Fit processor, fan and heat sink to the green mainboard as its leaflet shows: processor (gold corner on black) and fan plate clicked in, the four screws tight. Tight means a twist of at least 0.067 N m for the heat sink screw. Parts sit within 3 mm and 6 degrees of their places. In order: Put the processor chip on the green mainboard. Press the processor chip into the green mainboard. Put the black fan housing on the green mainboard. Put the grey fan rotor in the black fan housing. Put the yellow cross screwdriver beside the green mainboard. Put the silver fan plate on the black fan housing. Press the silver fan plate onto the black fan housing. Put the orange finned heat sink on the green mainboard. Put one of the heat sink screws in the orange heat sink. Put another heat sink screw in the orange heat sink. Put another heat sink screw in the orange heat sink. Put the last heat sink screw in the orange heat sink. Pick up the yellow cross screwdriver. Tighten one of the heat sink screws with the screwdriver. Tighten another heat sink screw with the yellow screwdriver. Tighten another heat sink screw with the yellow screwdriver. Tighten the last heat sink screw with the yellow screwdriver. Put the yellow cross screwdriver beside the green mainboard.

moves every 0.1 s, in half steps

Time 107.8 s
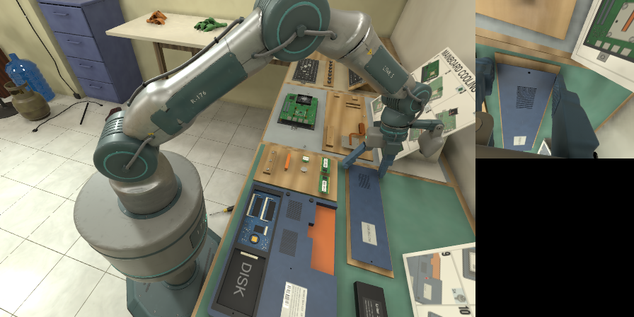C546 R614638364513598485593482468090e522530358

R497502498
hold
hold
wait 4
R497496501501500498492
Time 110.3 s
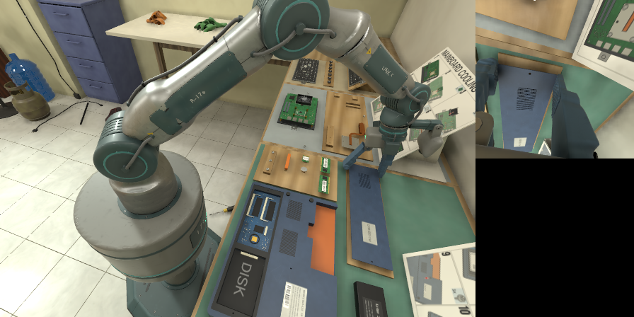C546 R614637364514598486593482468085e522530358

hold
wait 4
R497496498500500500490
hold
hold
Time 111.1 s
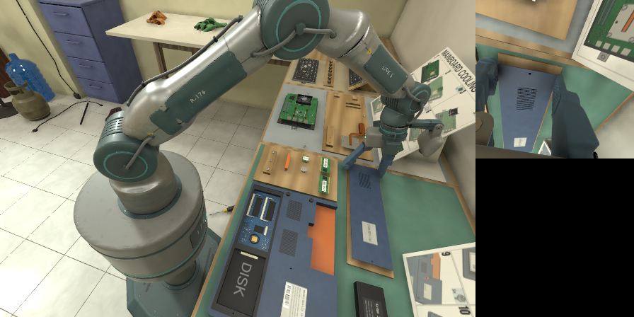C546 R614637364514598486593482468085e522530358

hold
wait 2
R497486498
R494474499
R486454501
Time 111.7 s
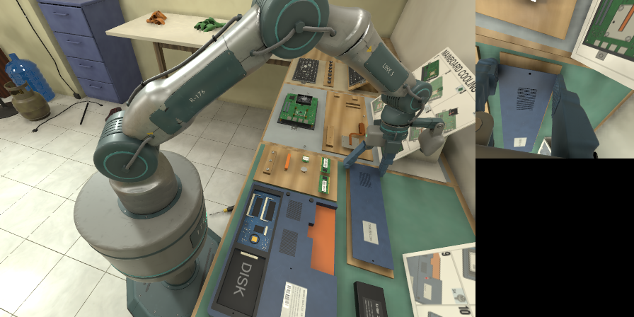C546 R614635364514598486593482468085e521528357

R476440502
R470430503
R470432503
R476444502499500502500
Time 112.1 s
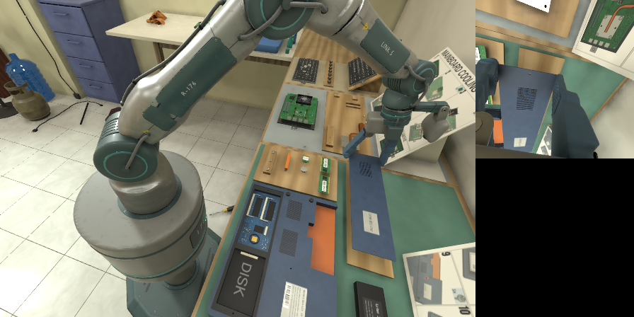C546 R609623365514598486593482468085e514521357

R481458500
R488476497
R494488499
hold
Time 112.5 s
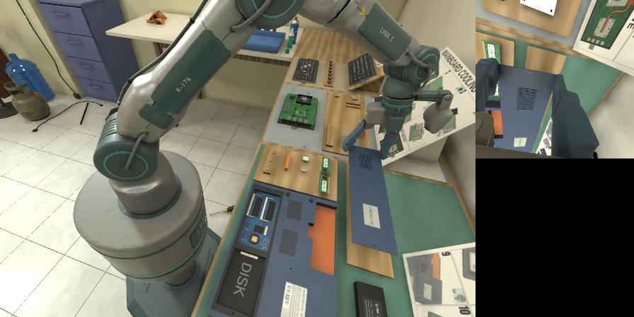C546 R607618365514598485593482468085e512518357

hold
hold
hold
hold
R470490522500496500500
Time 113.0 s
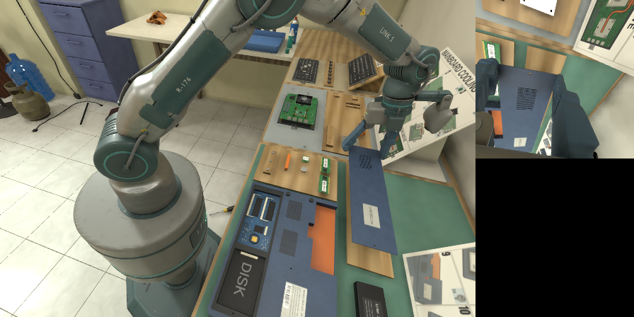C546 R607618365514598485593482469085e512518357

R440482545500490500500
R416472566500486500500
R410470572500484500500
R409474576501482503500
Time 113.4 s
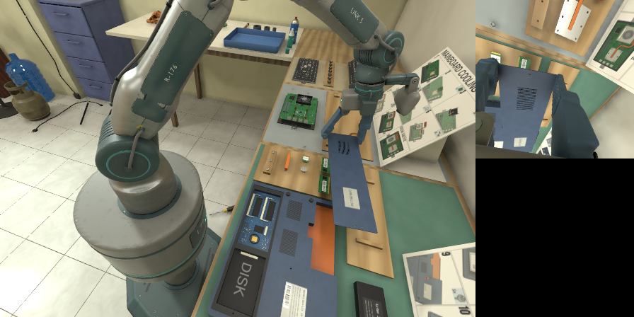C546 R591614378516598487596481478085e501509360

R407476580501480503500
R409478581501480503500
R412480584502480501500
R417484587502478501500
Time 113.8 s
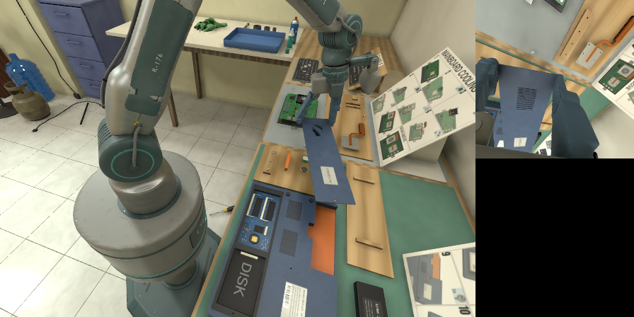C546 R573610395518598489598481491085e488502364

R417486590502476501500
R418490593502474501500
R420492594502474501500
R421492595501472503500
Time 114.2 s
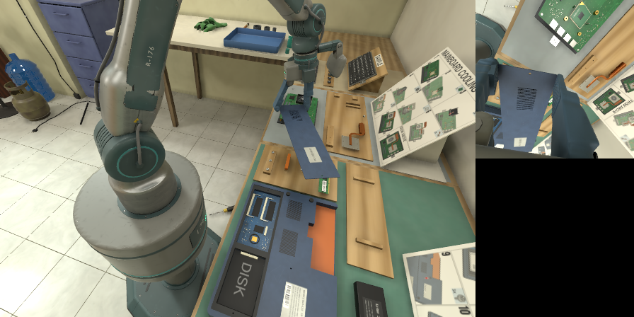C546 R558609413519598493598481509085e479499368

R423492596501472503500
R423494596502472501500
R423496596503472502500
R423494596503472502500
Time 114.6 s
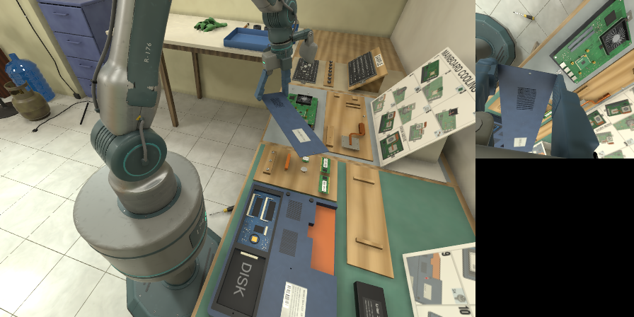C546 R543608432520598497594482527085e473499374

R420494597503472502500
R419496596502472501500
R416498592502472501500
R412502587503472502500
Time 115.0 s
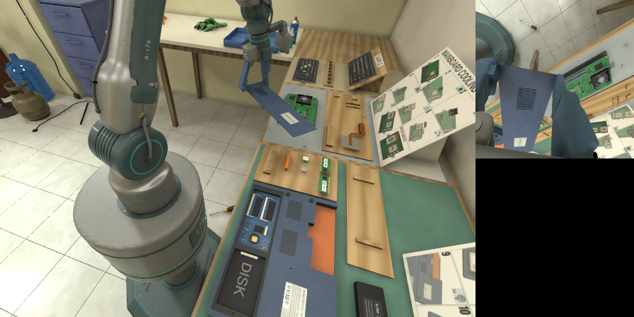C546 R527608451519598501588482545085e468499380

R408504582505470503500
R403508579505470503500
R401510575504470505500
R396512571504470505500
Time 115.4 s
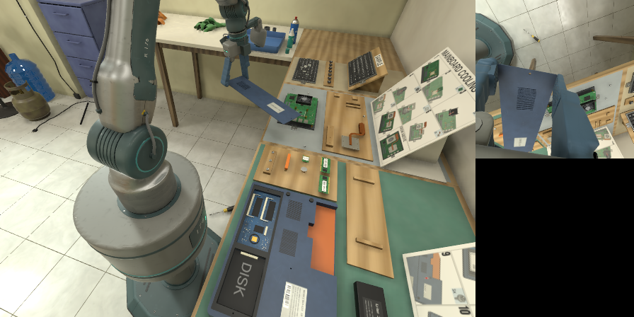C546 R508610467517598507577482561085e463500386

R395514565504468505500
R391518560504468505500
R390520555506468506500
R387522551506470506500
